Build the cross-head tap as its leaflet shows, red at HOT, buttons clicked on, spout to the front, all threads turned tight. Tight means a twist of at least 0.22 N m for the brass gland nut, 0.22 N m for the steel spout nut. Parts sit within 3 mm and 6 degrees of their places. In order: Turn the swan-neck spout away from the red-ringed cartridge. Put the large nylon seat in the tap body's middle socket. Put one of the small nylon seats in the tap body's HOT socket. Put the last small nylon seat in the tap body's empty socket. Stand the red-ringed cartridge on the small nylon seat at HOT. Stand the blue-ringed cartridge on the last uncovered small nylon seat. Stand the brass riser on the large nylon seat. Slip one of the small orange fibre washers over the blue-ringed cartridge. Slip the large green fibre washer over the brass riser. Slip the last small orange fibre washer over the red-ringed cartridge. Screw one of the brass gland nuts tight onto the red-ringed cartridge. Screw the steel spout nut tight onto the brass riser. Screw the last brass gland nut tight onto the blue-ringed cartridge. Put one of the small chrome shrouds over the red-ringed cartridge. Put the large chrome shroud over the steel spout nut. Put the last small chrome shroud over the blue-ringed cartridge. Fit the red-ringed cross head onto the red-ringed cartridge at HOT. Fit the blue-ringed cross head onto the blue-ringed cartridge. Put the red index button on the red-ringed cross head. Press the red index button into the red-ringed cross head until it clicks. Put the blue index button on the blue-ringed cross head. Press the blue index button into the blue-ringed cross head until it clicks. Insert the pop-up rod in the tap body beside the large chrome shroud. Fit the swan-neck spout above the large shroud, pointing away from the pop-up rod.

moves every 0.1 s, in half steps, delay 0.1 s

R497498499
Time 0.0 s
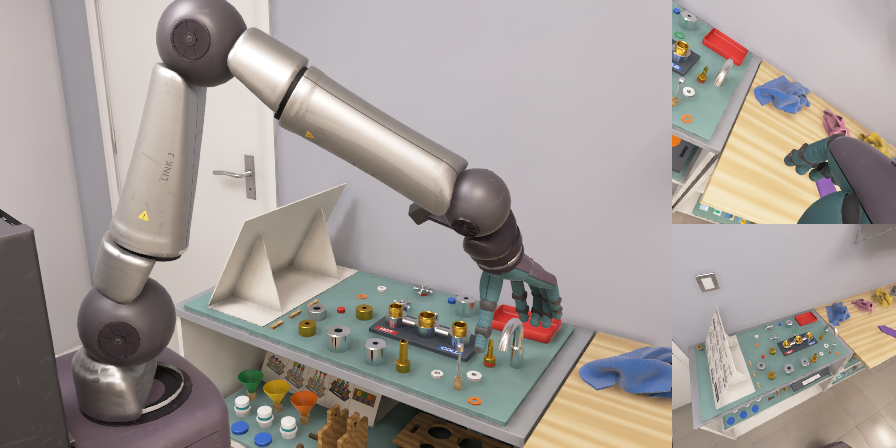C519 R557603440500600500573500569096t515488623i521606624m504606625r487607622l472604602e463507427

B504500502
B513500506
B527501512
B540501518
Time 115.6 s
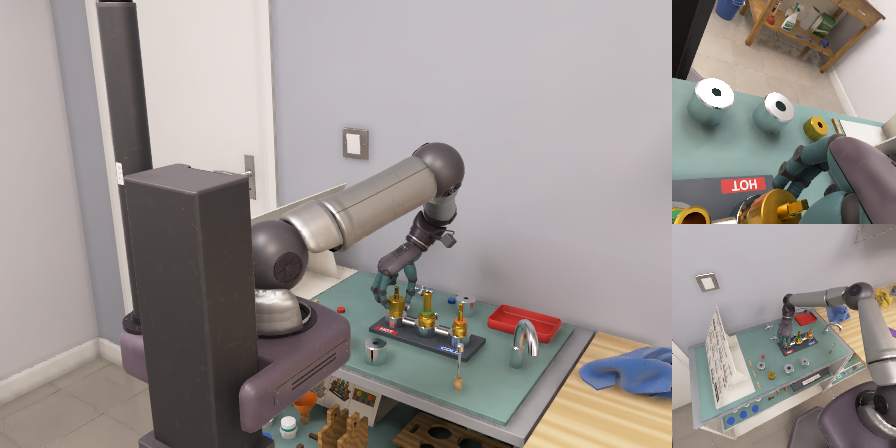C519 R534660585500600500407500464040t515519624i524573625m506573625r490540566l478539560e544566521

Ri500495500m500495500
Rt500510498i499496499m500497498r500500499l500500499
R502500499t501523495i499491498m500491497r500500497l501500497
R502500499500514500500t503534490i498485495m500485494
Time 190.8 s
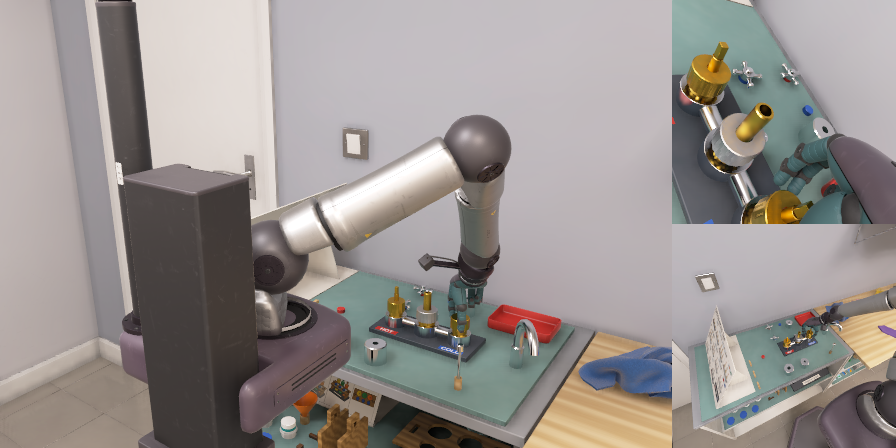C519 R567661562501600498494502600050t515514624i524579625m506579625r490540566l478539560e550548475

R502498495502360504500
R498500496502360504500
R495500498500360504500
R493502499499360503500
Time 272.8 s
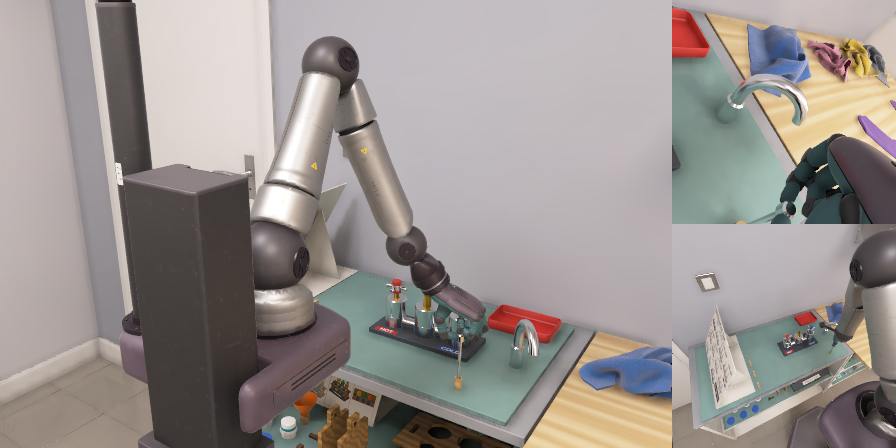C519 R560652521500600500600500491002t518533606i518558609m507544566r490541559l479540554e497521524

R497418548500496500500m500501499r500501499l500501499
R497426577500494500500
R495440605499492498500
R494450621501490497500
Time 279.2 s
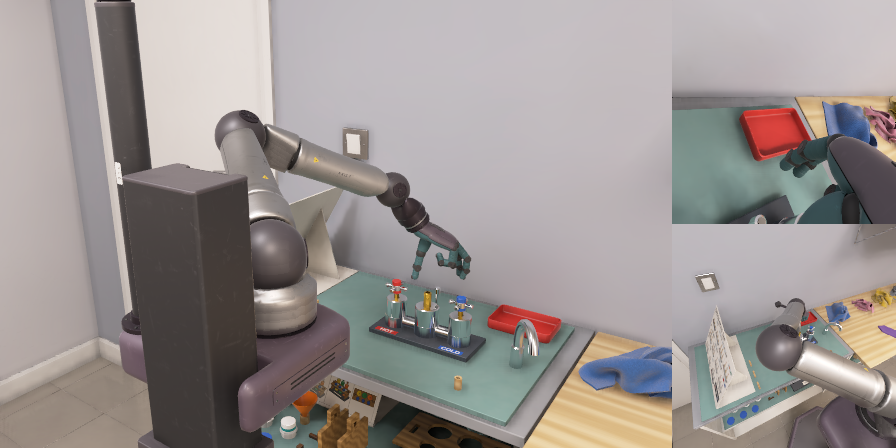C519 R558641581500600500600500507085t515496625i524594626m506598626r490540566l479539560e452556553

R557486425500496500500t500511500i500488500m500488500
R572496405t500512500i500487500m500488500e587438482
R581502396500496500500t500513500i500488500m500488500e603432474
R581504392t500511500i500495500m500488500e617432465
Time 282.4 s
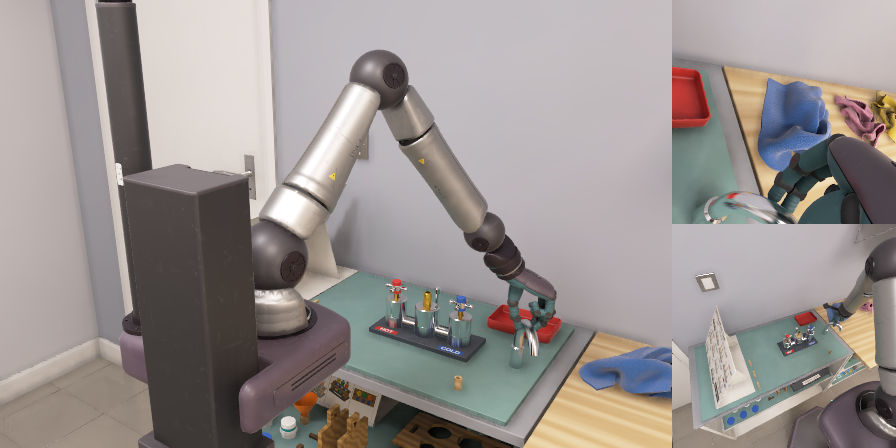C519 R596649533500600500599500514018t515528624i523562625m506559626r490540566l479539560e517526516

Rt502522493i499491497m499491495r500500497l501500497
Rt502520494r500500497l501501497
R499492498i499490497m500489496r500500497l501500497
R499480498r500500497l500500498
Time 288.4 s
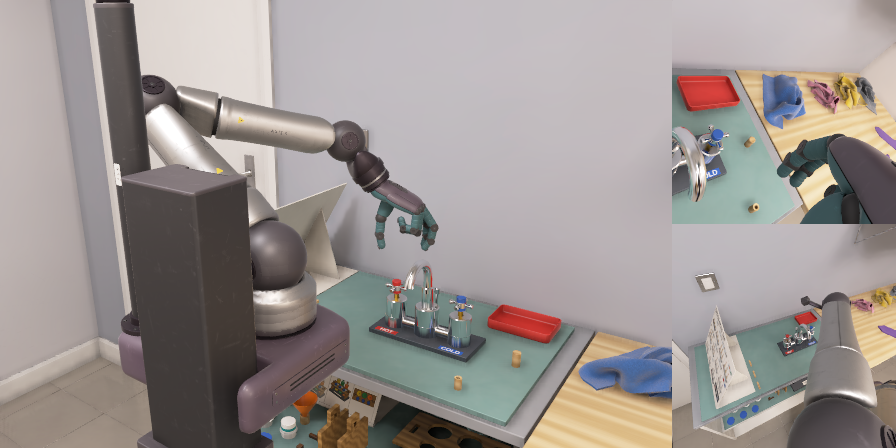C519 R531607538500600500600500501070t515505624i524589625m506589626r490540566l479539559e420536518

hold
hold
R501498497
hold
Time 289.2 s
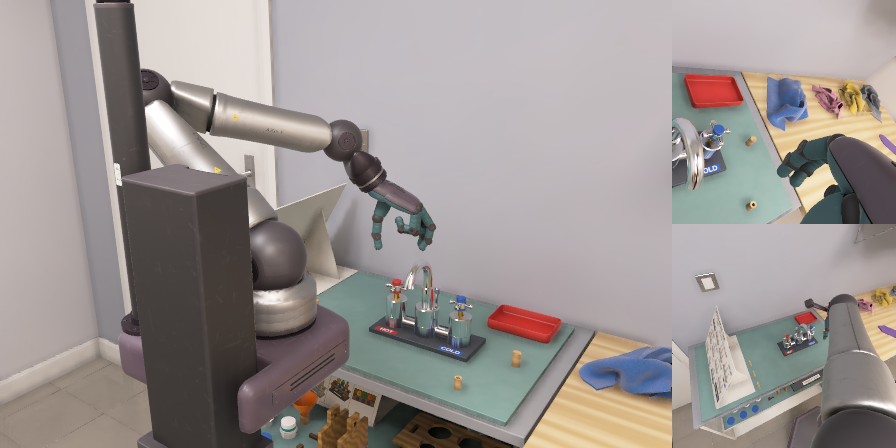C519 R530606536500600500600500505070t515505624i524589625m506589626r490540566l479539559e419533513

hold
hold
hold
hold
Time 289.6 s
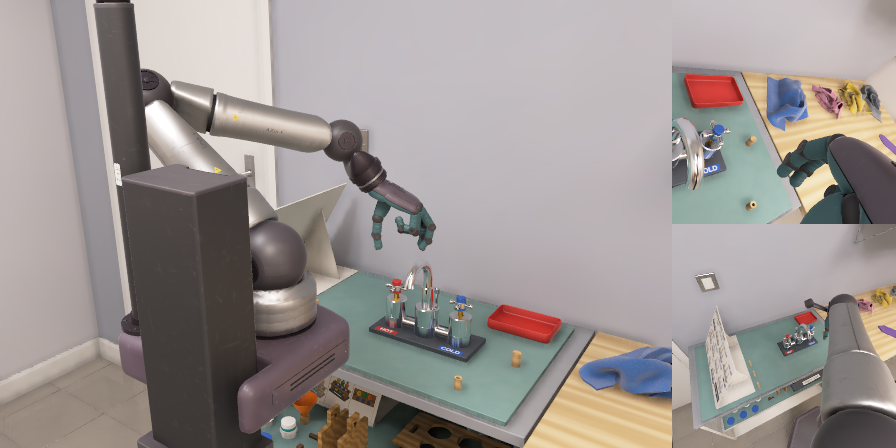C519 R530606536500600500600500505070t515505624i524589625m506589626r490540566l479539559e419533513

hold
hold
hold
hold
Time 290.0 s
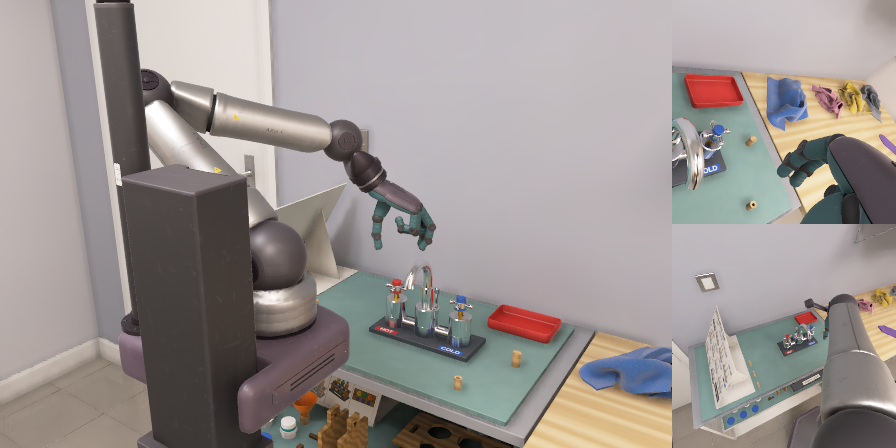C519 R530606536500600500600500505070t515505624i524589625m506589626r490540566l479539559e419533513

hold
hold
hold
hold
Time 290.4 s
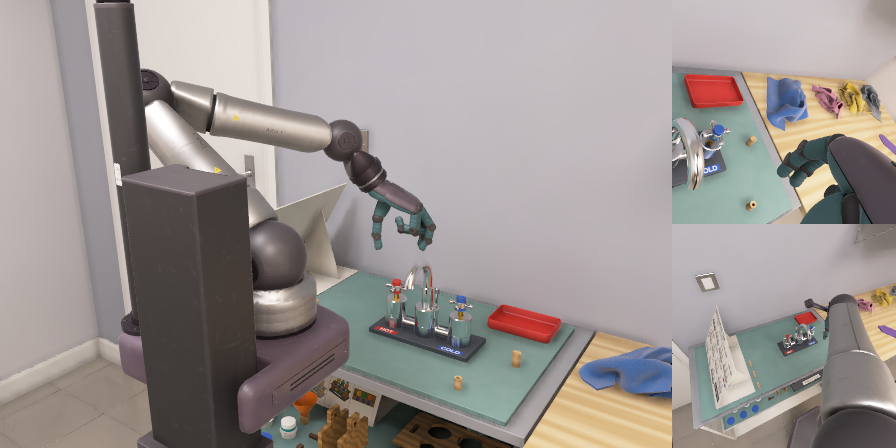C519 R530606536500600500600500505070t515505624i524589625m506589626r490540566l479539559e419533513

done
